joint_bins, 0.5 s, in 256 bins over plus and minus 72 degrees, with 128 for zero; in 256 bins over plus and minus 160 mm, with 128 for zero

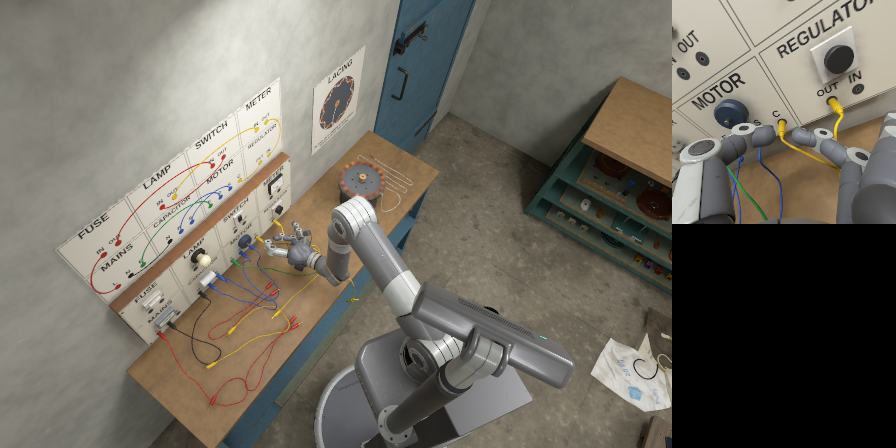R joints -14 65 -1 114 7 -98 153, 681 252 965, 80 58 -15, 43 -73 -53, 19, tips 0 -23 158, 30 125 157, 0 20 160, -30 124 157. Torso joints 887. Base. Camera -119 443 2381, 47 -26 -85, -38 -92 7

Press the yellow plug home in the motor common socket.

125 132 129 119 128 134 126 32 128 128 128 128 128 128 128 128 128 128 128 128 128 128 128 128
